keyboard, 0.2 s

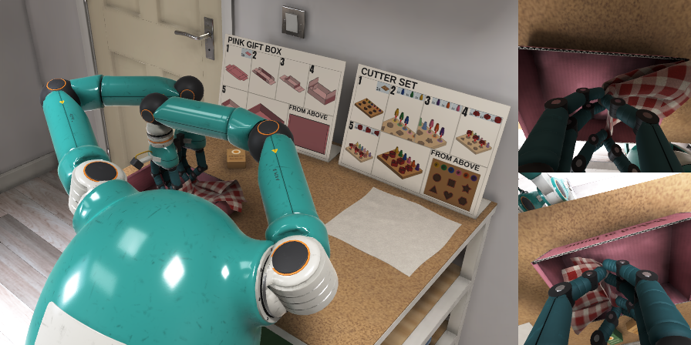R -220 807 1213, 4 100 9, -65 -4 76, 0, tips 0 -6 144, 12 5 146, -12 6 146. L -173 809 1284, -3 100 -4, 81 0 -59, 0, tips 0 3 143, 12 -8 142, -12 -4 147. Base. Camera 897, 0 53 85, 100 0 0

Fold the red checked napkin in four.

R> a4 f2 w2 L> a3 f3 w2
